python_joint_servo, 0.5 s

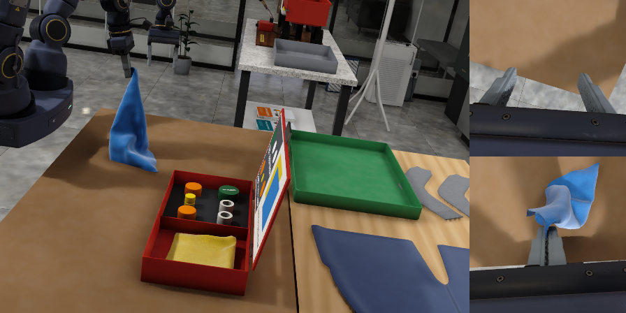R joints -65 32 -21 107 -17 48 54, 367 46 1076, 23 0 -97, 3 -100 0, 2. L joints 39 18 23 100 -13 59 -89, 426 335 1046, 6 -25 -97, -97 -24 0, 80. Torso joints 587. Base. Camera 733 -1647 1573, 0 92 -39, 99 6 13
right.servo_j([-1.132, 0.556, -0.372, 1.875, -0.292, 0.843, 0.940])
right.gripper.move(0.002)
left.servo_j([0.686, 0.311, 0.393, 1.751, -0.221, 1.022, -1.551])
left.gripper.move(0.080)
torso.move(0.587)
base.move(0.000, 0.000, 0.000)

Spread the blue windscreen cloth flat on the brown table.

right.servo_j([-1.159, 0.573, -0.375, 1.503, -0.319, 1.130, 0.911])
right.gripper.move(0.000)
left.servo_j([0.773, 0.363, 0.360, 1.591, -0.201, 1.116, -1.692])
